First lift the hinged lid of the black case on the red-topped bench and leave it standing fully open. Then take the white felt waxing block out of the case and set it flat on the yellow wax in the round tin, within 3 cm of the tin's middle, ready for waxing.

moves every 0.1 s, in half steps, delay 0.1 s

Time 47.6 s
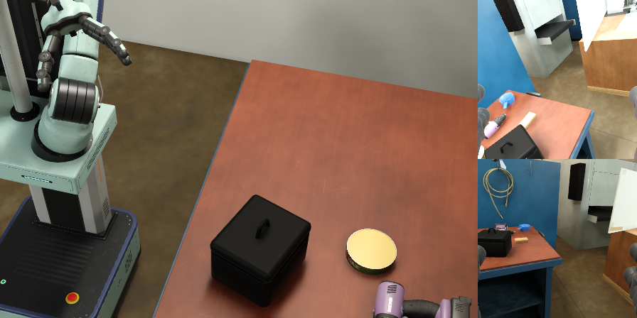C546 R301783541579507439439500421152t500408677i515590678m485590678e256729657 L420740538538529412408521468152t500592677i515409678m485409678e400756680

hold
L506506497504500498500
L517518494508502497500
L534534488517504494500
L548550483523506491500
L563564477531508490500
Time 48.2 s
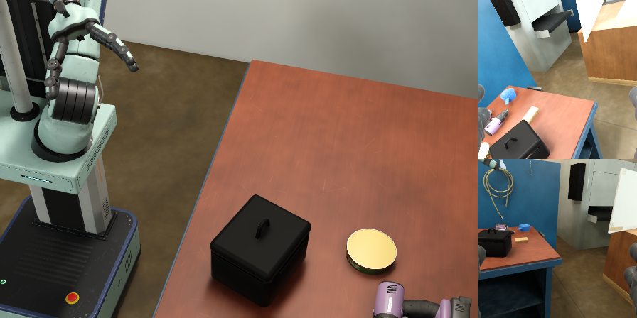C546 R301783541579507439439500421152t500408677i515590678m485590678e256729657 L426747535537537415408529473152t500592677i515409678m485409678e405754677

L571576474536508488500
L576582471538508486500
L578584473540508485500
L578582473540508485500e537464440
L576580471540508487500
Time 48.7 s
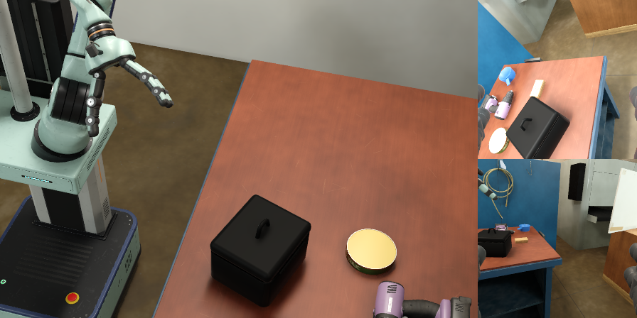C546 R301783541579507439439500421152t500408677i515590678m485590678e256729657 L446769528536561429411546495152t500592677i515409678m485409678e417746664

L576582471540508487500
L576584471540508485500
L576582471538508484500
L578582471538508484500
L578582471540508485500
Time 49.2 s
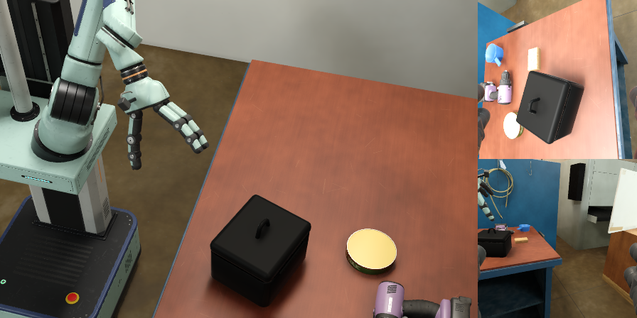C546 R301783541579507439439500421152t500408677i515590678m485590678e256729657 L467792521539578452419554521152t500592677i515409678m485409678e423735642

L576584471540508485500
L572578472536508486500
L565570475532506488500
L550554482525506489500
L534538486517504492500
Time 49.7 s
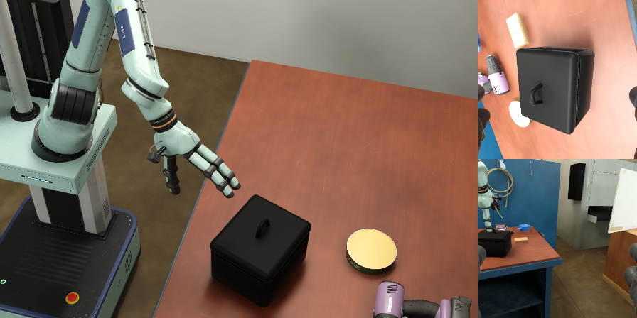C546 R301783541579507439439500421152t500408677i515590678m485590678e256729657 L485812515545586476427551545152t500592677i515409678m485409678e426729614

L519520492509502495500
L508508497
L502500500500500498500
hold
hold
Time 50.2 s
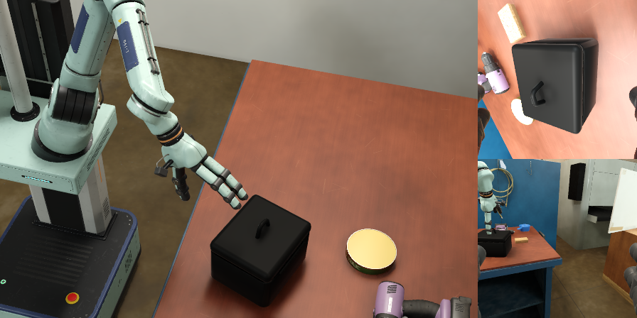C546 R301783541579507439439500421152t500408677i515590678m485590678e256729657 L488815514547586479429551548152t500592677i515409678m485409678e427729609

L504510502500498498500
L509528511500498496500
L518554522503496494500
L527578531503494490500
L532596538503494488500
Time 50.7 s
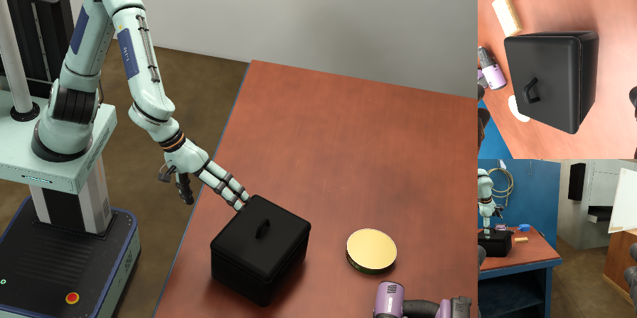C546 R301783541579507439439500421152t500408677i515590678m485590678e256729657 L492826519552584482430554547152t500592677i515409678m485409678e427729606

L532602540503494488500
L534600540505492489500
L534592534505492491500
L536568516503496492500
L539534496
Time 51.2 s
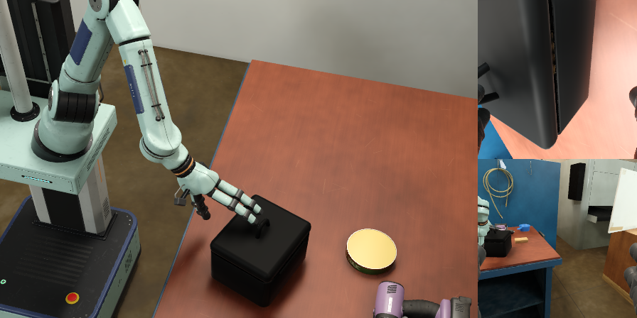C546 R301783541579507439439500421152t500408677i515590678m485590678e256729657 L501850527560579488432558545152t500592677i515409678m485409678e430731590

L536500486502498500500
L528474485505498507500
L522460484507500511500
L518460486507502511500i500497499
L511472489505502509500
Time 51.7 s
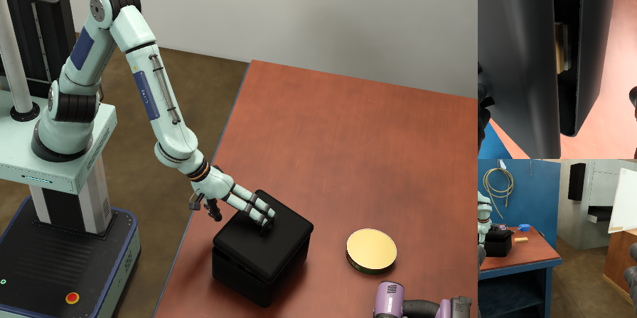C546 R301783541579507439439500421152t500408677i515590678m485590678e256729657 L508845524556583492429552547152t500592677i515412679m485410678e431732587

L505486495i500496499
Li500496498
L500498498500500500500
Li500496498
hold
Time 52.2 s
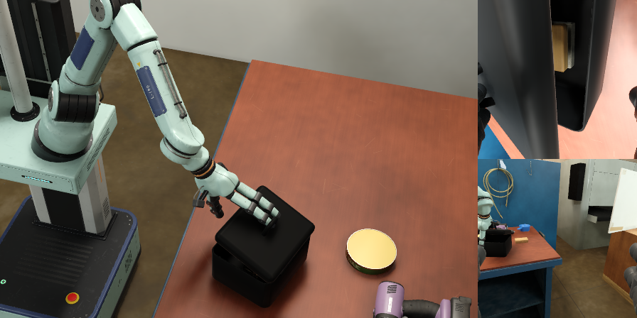C546 R301783541579507439439500421152t500408677i515590678m485590678e256729657 L509843524554584493428550547152t500592677i515411679m485409678e431732587

hold
L502498498t500496500i500502499m500504500
L505492495502500502500t500493500i500506499m500507500
L511486491t500490500i500509499m500510500
L518480486504502504500t500490500i500508499m500510500
L522476486505502507500t500491500i500508500m500510500
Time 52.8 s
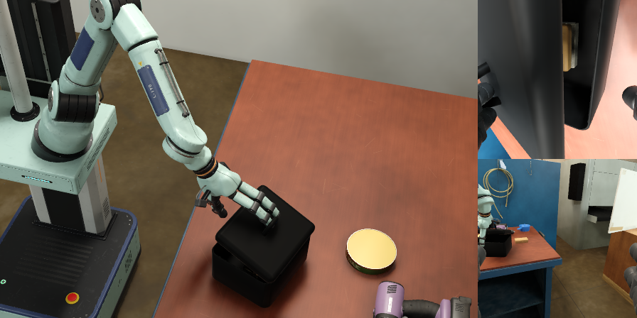C546 R301783541579507439439500421152t500408677i515590678m485590678e256729657 L511840522552585494427548548136t500581677i515424679m485420678e431733586

L524476485505500507500t500493500i500507500m500511500
L524478483505500507500t500494500i500508500m500511500
L524478483505500507500t500494499i500508499m500512500
L524480483505500509500t500493499i500509499m500512500
L526482483505500509500t500492499i500509499m500512500
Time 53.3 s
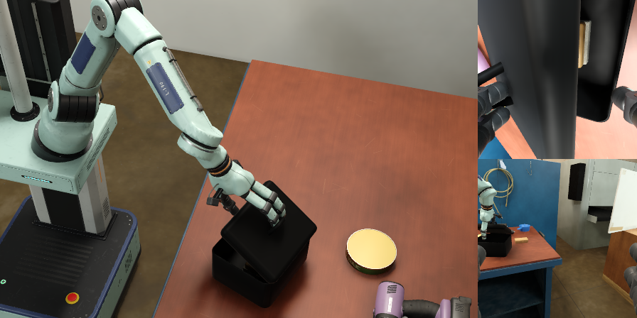C546 R301783541579507439439500421152t500408677i515590678m485590678e256729657 L517834518547588498424541550109t500570677i515440678m485437678e433735581

L526482483505500507500t500492500i500509500m500512500
L526484483505500507500t500491500i500509500m500512500
L528484483505500507500t500491500i500509500m500512500
L528486481505500507500t500491500i500509500m500512500
L530486481505500509500t500491500i500505500m500512500
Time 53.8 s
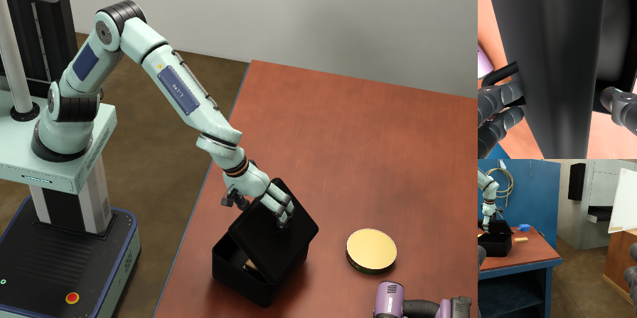C546 R301783541579507439439500421152t500408677i515590678m485590678e256729657 L524829513541591502422535552079t500556676i515457678m485453678e436739573

L535486480505500509500t500491500i500499500m500510500
L539486476507500509500t500490500m500505500
L541486473509500511500t500489500m500504500
L542480471t500499500i500501500m500501499
L539470472498500498500t500495500i500509500m500507499
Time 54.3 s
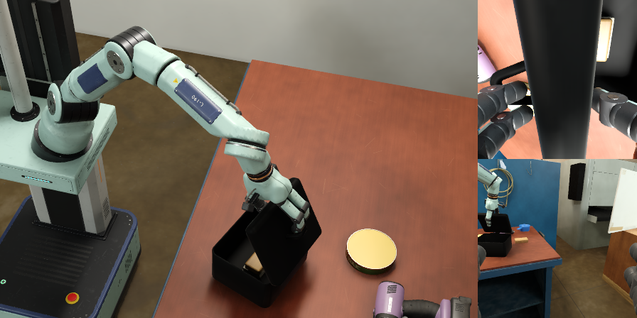C546 R301783541579507439439500421152t500408677i515590678m485590678e256729657 L534825507533594507419525554060t500543676i515458678m485462678e444750560

L539462474493500491500t500486497i500516498m500514497
L543462473491500487500t500476494i500521496m500519496
L546468471492500485500i500517496m500517496
L541478473491500487500t500508503i500491502m500489503
L535480476491500487500t500512504i500485503m500486503
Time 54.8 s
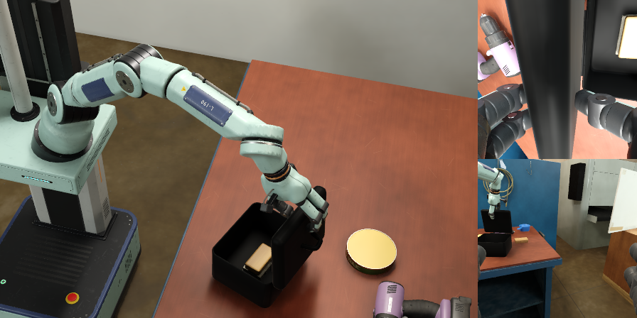C546 R301783541579508439439500421152t500408677i515590678m485590678e256729657 L546817499542591501422536552034t500531674i515475676m485473677e448756555

L528484483491500487500t500512503i500485503m500485502
L520494486493500489500t500504501i500494501m500495500
L513500491t500499500i500499500m500501500
L507500495498500496500i500502500
L502498498498500498500m500502500
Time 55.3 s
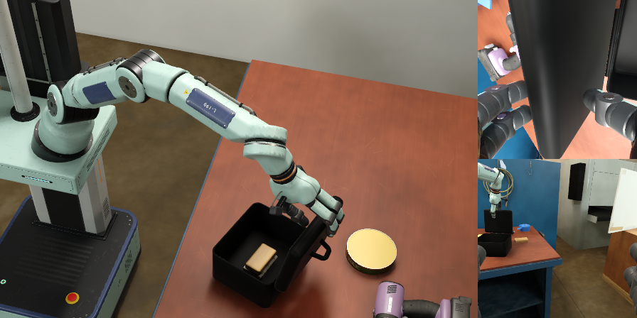C546 R301783541579507439439500421152t500408677i515590678m485590678e256729657 L551815496549587497425544550055t500539677i515462678m485462679e448757554

Li500501500
L500500502
hold
L498490502t500503500i500497500m500497500
L492474501t500506499i500493500m500493499
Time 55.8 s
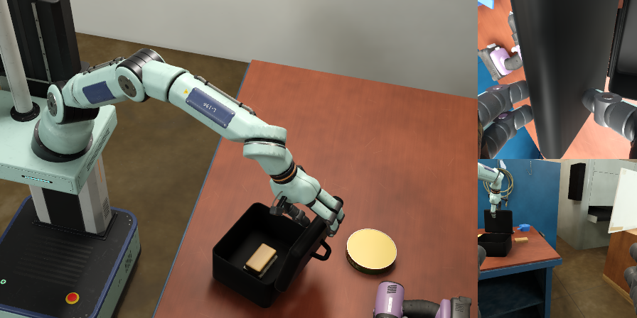C546 R301783541579507439439500421152t500408677i515590678m485590678e256729657 L551814496549587496425544550054t500539677i515463678m485462679e448757555

L486452502500498500500t500509500i500490500m500488499
L477430503498496500500t500511500i500489500m500487499
L466434512490486503500t500511500i500488500m500489500
L455454525481470508500t500511500i500488500m500490501
L452482533475460511500t500511500i500488500m500491501
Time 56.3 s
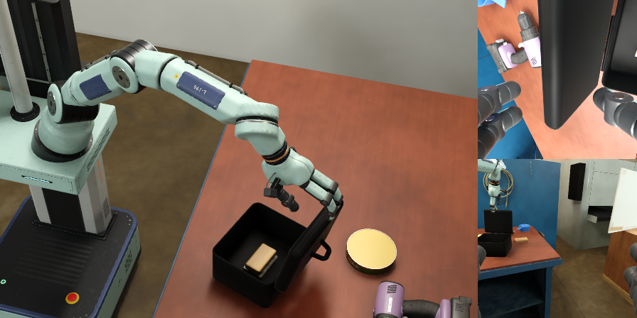C546 R301783541579507439439500421152t500408677i515590678m485590678e256729657 L543800499547588495419546537086t500555677i515446678m485445678e443750559

L454504531473458511500t500512500i500489500m500490500
L457524527473456511500t500512500i500489500m500489500
L459538525473456511500t500510500i500491500m500490500
L463550524473458511500
L465556522473458511500m500497499
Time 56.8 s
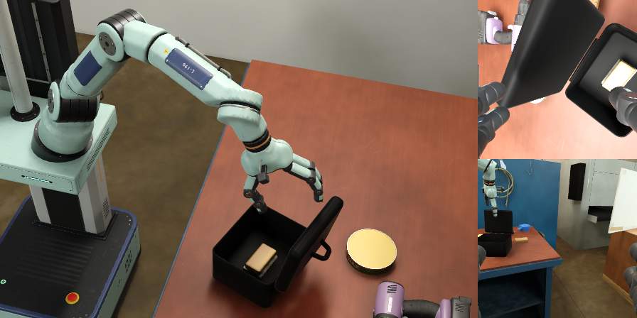C546 R301783541579507439439500421152t500408677i515590678m485590678e256729657 L532807506542590490409541490117t500571677i515431679m485431679e436739572

L467560520473458511500
L468564518473458511500
L467566520473458511500
L467566520471458511500
L467562520471458511500
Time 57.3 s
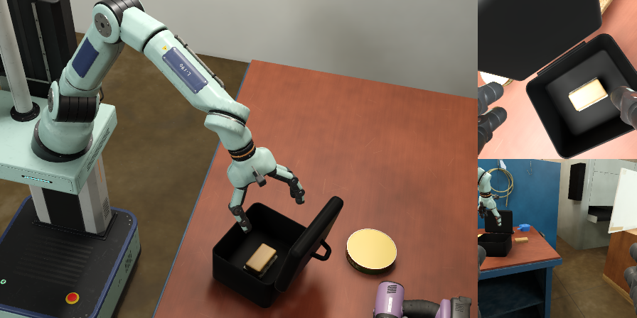C546 R301783541579507439439500421152t500408677i515590678m485590678e256729657 L523824511539590482419525446119t500572677i515431679m485430678e433735581

L465560520473458511500
L470552519475462511500
L472544517477466509500
L476530513481474506500
L483520510487482505500
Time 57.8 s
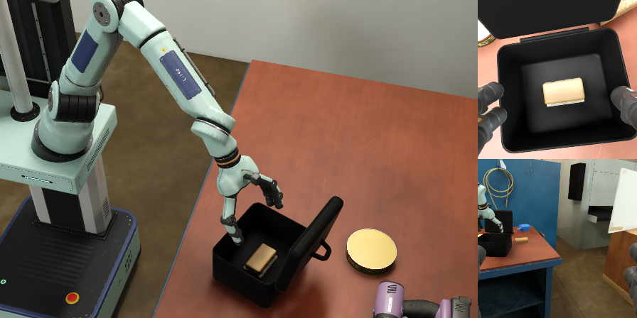C546 R301783541579507439439500421152t500408677i515590678m485590678e256729657 L515837515539588475441503420119t500572677i515431679m485430678e432733587

L489510507494488503500
hold
L500500500
hold
Lt500498499i500499499m500501500
L502508500t500494499i500502499m500505500
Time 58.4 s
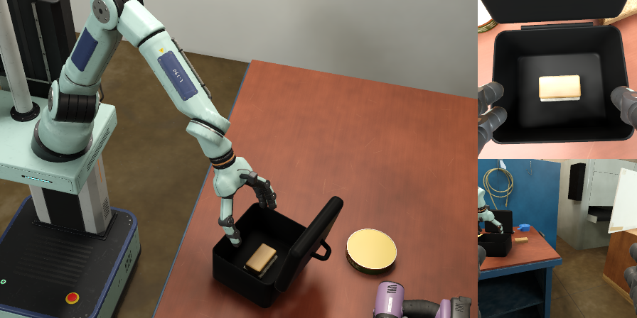C546 R301783541579507439439500421152t500408677i515590678m485590678e256729657 L514839516539588474445500416118t500571677i515431678m485430678e432732588

L504522498t500494500i500504500m500506501
L508546497i500505500m500506500
L513568495i500506500m500505500
L517586494498502500500i500505500m500505500
L517596494t500499500i500505500m500505500
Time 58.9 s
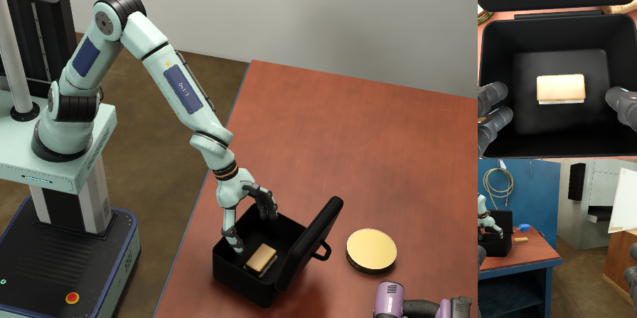C546 R301783541579507439439500421152t500408677i515590678m485590678e256729657 L517853515539588474444500417105t500566677i515437678m485438678e435737578

L519592494t500497500i500505500m500505500
L519578490500500500500t500496500i500505500m500505500
L517558490t500496500i500505500m500505500
L513542489t500496500i500505500m500505500
L509524493t500496500i500505500m500505500
